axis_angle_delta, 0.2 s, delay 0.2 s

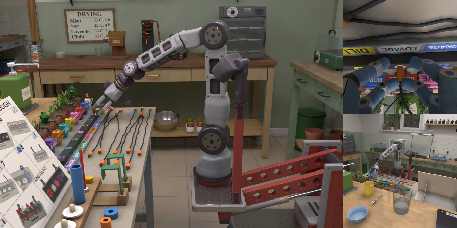R 813 -94 853, 70 -3 -71, 4 100 0, 29, tips 18 -22 147, 18 23 146, -18 10 143, -18 -8 143. Base. Camera 437 1382 1295, 3 -95 -30, -100 -2 -2

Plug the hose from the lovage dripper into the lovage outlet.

position: -0.1 0.1 0.2; rotation: 0.18 0.98 0.06 1.6; gripper: 3.0; thumb: 0.0 0.0 0.0; index: 0.0 0.1 0.0; middle: 0.0 -1.4 -0.6; ring: 0.0 1.3 -0.6
base: 0.0 0.0 0.0
